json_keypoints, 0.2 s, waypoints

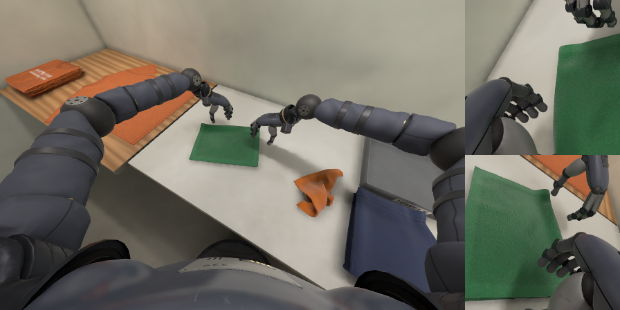R 566 -71 81, -3 7 -100, 50 86 5, 56, tips 15 11 124, 21 82 125, 4 83 125, -12 83 121, -28 85 109. L 669 115 81, -1 5 -100, -52 85 5, 56, tips 15 -11 124, 21 -83 125, 4 -82 125, -12 -83 122, -27 -85 110. Base. Head 6 54. Camera 122 7 565, 58 6 -81, 10 -100 0
{"right": {"points": [569.7, -79.3, 201.0, 547.0, -103.6, 79.6, 585.1, -37.9, 83.2], "thumb": [14.7, 11.3, 124.5], "index": [21.4, 82.0, 125.3], "middle": [4.0, 82.8, 125.2], "ring": [-12.4, 82.9, 121.5], "little": [-27.5, 85.4, 109.5]}, "left": {"points": [669.9, 108.6, 201.1, 649.0, 147.2, 83.1, 688.4, 82.0, 79.5], "thumb": [14.7, -11.1, 124.4], "index": [21.2, -82.5, 125.4], "middle": [3.7, -82.3, 125.3], "ring": [-12.3, -82.8, 121.7], "little": [-27.2, -85.3, 109.6]}, "base": [0.0, 0.0, 0.000], "head": [0.099, 0.948]}

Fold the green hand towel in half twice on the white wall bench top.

{"right": {"points": [539.2, -76.1, 198.9, 525.2, -102.5, 76.7, 548.8, -31.3, 81.8], "thumb": [14.8, 11.4, 124.5], "index": [21.3, 81.5, 125.3], "middle": [4.1, 82.1, 125.3], "ring": [-12.3, 82.3, 121.5], "little": [-27.4, 85.4, 109.5]}, "left": {"points": [654.6, 49.7, 198.5, 646.8, 94.2, 81.0, 670.6, 21.9, 76.8], "thumb": [14.9, -11.4, 124.4], "index": [21.1, -82.7, 125.4], "middle": [3.7, -81.6, 125.3], "ring": [-12.3, -82.2, 121.7], "little": [-27.1, -85.3, 109.6]}}
